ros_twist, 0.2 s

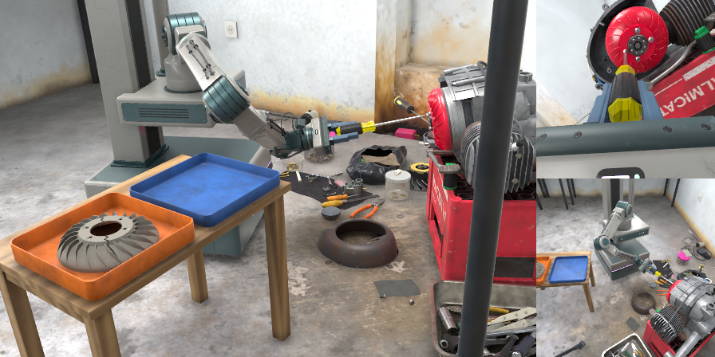R 558 4 368, 97 13 18, 21 -82 -53, 31. Base. Camera 746 -1589 952, -25 87 -42, 97 25 -6

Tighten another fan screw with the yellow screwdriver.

twist: {linear: {x: -0.001, y: 0.002, z: 0.004}, angular: {x: 1.92, y: 0.22, z: 0.38}}
gripper: {position: 0.021}
cmd_vel: {linear: {x: 0.000, y: 0.000}, angular: {z: 0.00}}
